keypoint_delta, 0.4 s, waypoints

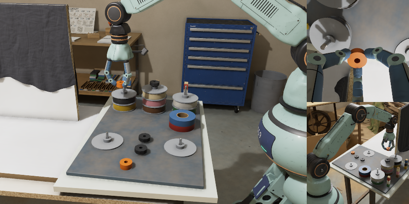R -116 350 972, 1 100 -1, -37 -1 -93, 29, tips 0 -22 146, 19 10 146, -20 11 146. Base. Camera 554, 1 41 91, 100 -2 0

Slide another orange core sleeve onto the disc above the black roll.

R503491569494499487505500514t500509497i488494494m513493494
